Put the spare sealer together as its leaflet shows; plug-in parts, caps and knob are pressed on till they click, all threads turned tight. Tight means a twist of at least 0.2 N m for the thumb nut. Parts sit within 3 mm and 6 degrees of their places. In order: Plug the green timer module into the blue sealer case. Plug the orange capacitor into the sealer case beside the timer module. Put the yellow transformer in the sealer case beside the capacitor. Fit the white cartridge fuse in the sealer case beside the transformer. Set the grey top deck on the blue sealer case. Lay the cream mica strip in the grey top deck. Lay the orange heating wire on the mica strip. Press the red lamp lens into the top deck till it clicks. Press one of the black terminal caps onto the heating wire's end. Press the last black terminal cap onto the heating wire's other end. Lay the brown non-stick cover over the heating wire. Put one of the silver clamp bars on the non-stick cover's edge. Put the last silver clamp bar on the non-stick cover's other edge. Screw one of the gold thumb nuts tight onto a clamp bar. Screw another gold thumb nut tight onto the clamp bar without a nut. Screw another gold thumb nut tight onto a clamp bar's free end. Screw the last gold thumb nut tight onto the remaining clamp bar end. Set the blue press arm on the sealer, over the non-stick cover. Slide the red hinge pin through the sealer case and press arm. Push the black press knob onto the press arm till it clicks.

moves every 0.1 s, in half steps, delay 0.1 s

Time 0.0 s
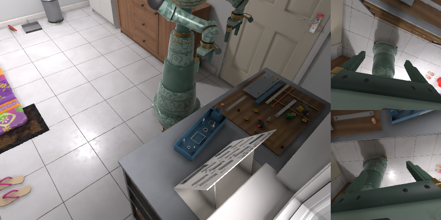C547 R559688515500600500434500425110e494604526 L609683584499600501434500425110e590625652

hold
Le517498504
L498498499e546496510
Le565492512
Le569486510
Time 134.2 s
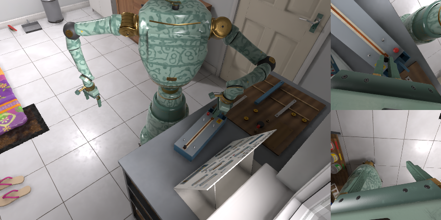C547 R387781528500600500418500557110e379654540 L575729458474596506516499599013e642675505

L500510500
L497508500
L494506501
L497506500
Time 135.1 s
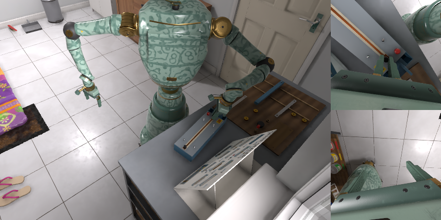C547 R387781528500600500418500557110e379654540 L575731458474596506516499599013e641677505

L502516501
L503518500
L503518500
L503518500500500500500
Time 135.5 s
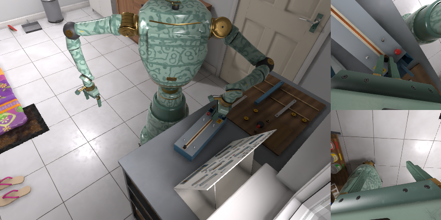C547 R387781528500600500418500557110e379654540 L574733458473596505516499599013e641677506

hold
L503508500
L503500500
L503496500
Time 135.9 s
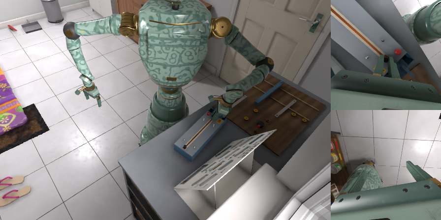C547 R387781528500600500418500557110e379655540 L574733458473596505516499599012e641677506

L503494500
L503492500
hold
hold
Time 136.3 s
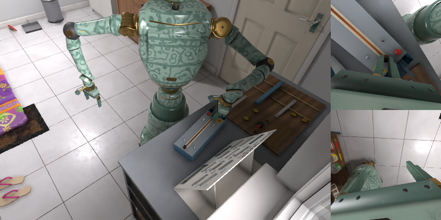C547 R387781528500600500418500557110e379654540 L574733458473596506516499599012e641677506

L503498500
L503498500500500500510
hold
hold
hold
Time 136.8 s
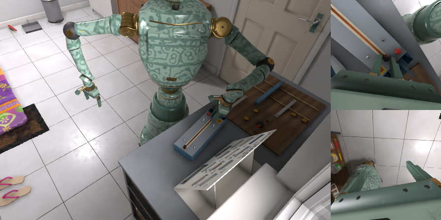C547 R387781528500600500418500557110e379654540 L575733458473596506516499599022e641677506

L500498500
L500488500
L503476500
L517476488500498500500
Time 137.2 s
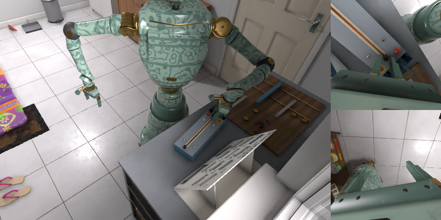C547 R387781528500600500418500557110e379654540 L575730458473596506516499599022e641676505

L539482478501496498500
L576488474504488495500
L608490475505476491500
L626492479505466488500
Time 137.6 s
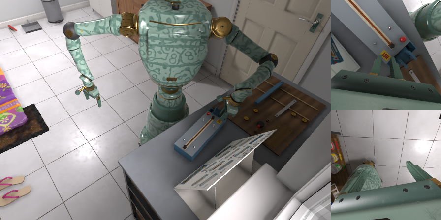C547 R387781528500600500418500557110e379654540 L590727453476597505506496600022e646669508

L635494481507458485510
L633496483506454484500
L634500486504452483500
L634506488504450483500
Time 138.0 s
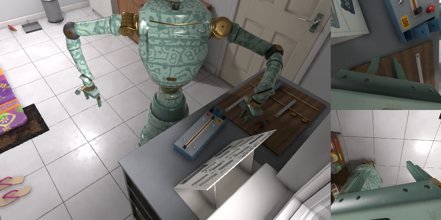C547 R387781528500600500418500557110e379654540 L619726449486599503472493596032e651661515

L634510488504450483500
L632520487503454484500
L628530486499460486500
L622538487499470489500
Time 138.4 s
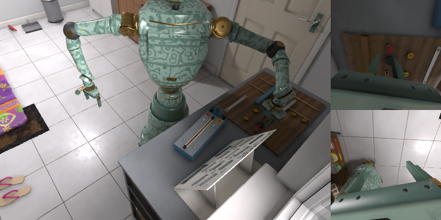C547 R387781528500600500418500557110e379654540 L648731446496600502441496581032e651660516

L608542488499480492500
L579538492499488494500
L548528495
L521514497
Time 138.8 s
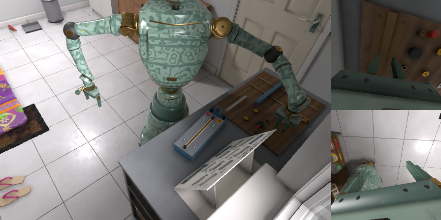C547 R387781528500600500418500557110e379654540 L666738445499600502433498574032e649665512

hold
hold
hold
L498512499498502499500
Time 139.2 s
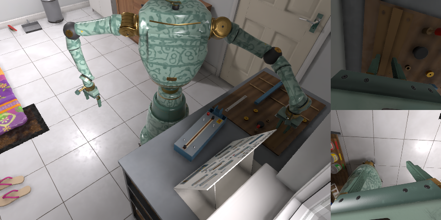C547 R387781528500600500418500557110e379654540 L667739445500600501433499574032e648665511

L497524497
L497532500
L499530502
L500522500
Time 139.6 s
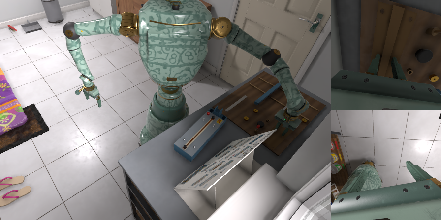C547 R387781528500600500418500557110e379654540 L666745445500600501434500575032e647668510

L498512499
L500504500
hold
L502502501500500500467
hold
